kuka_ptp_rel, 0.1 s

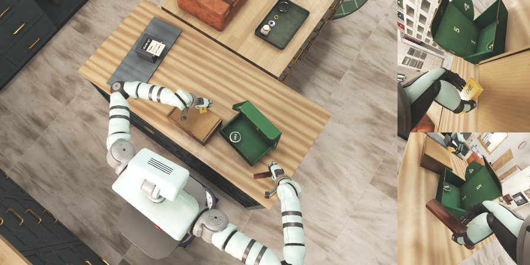R joints 63 111 -62 127 123 -44 -4, 401 -321 149, 1 0 -100, 73 68 1, 29, tips 12 18 104, 18 58 105, 3 60 105. L joints 70 62 -53 121 86 -83 49, 485 128 138, 14 15 -98, -70 72 1, 30, tips 13 -18 104, 18 -60 105, 4 -61 105. Torso joints 255. Base. Camera 95 -203 1444, 20 20 -96, 59 -80 -4

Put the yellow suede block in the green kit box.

R: GRIP(14.5)
L: PTP_REL {A1 1.09, A2 -3.28, A3 -0.68, A4 -1.64, A5 0.37, A6 0.59, A7 -3.01}
L: GRIP(15.7)
